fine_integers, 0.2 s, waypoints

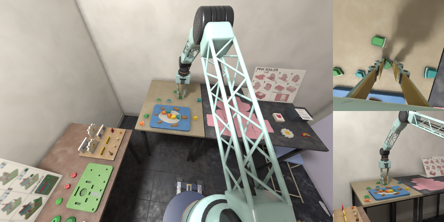R 954 200 794, 0 0 -100, 0 -100 0, 34. Base. Camera 57 220 1582, 65 9 -76, 14 -99 0
95416,19958,79421,-31409,44,46,3424,0,0,0

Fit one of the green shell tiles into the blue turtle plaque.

95405,19959,79429,-31407,45,27,2364,-3,0,-1
